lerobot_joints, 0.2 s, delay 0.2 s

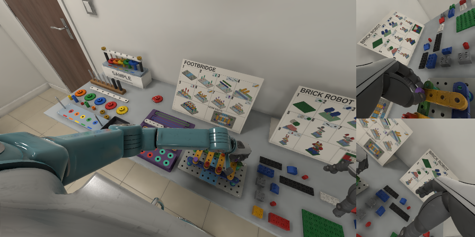R joints 89 80 -103 140 -139 64 -108, 383 -294 253, 0 0 -100, 100 0 0, 96, tips 15 -12 123, 21 106 124, 4 106 125. L joints 45 11 -72 86 25 -53 27, 449 -71 94, 5 -5 -100, -69 72 -7, 11, tips 15 -34 125, 24 -58 126, 6 -62 125. Torso joints 398. Base. Camera 110 33 670, 58 28 -77, 43 -90 0
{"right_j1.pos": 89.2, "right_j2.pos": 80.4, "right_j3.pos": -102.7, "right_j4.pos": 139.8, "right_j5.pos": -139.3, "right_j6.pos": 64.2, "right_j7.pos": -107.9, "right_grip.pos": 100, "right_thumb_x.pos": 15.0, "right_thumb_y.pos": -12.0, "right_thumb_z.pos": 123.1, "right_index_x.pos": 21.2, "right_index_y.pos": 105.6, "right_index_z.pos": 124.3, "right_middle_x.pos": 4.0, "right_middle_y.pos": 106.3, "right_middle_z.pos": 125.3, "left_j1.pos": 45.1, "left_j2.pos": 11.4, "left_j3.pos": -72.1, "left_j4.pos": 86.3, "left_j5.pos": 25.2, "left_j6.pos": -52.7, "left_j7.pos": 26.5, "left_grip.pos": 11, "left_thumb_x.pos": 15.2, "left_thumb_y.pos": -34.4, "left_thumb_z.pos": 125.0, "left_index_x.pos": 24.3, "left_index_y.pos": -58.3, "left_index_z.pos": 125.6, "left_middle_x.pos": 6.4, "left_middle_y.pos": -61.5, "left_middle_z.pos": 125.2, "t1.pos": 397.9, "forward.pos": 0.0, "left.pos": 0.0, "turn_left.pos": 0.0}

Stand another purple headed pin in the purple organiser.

{"right_j1.pos": 89.2, "right_j2.pos": 80.5, "right_j3.pos": -102.7, "right_j4.pos": 140.0, "right_j5.pos": -139.4, "right_j6.pos": 64.4, "right_j7.pos": -107.8, "right_grip.pos": 100, "right_thumb_x.pos": 15.0, "right_thumb_y.pos": -12.0, "right_thumb_z.pos": 123.1, "right_index_x.pos": 21.2, "right_index_y.pos": 105.6, "right_index_z.pos": 124.3, "right_middle_x.pos": 4.0, "right_middle_y.pos": 106.3, "right_middle_z.pos": 125.3, "left_j1.pos": 45.6, "left_j2.pos": 11.8, "left_j3.pos": -71.7, "left_j4.pos": 88.1, "left_j5.pos": 25.7, "left_j6.pos": -54.3, "left_j7.pos": 26.8, "left_grip.pos": 0, "left_thumb_x.pos": 18.2, "left_thumb_y.pos": -64.5, "left_thumb_z.pos": 110.7, "left_index_x.pos": 20.1, "left_index_y.pos": -40.5, "left_index_z.pos": 118.3, "left_middle_x.pos": 5.0, "left_middle_y.pos": -45.6, "left_middle_z.pos": 117.8, "t1.pos": 398.0, "forward.pos": -0.3, "left.pos": 0.1, "turn_left.pos": 0.0}
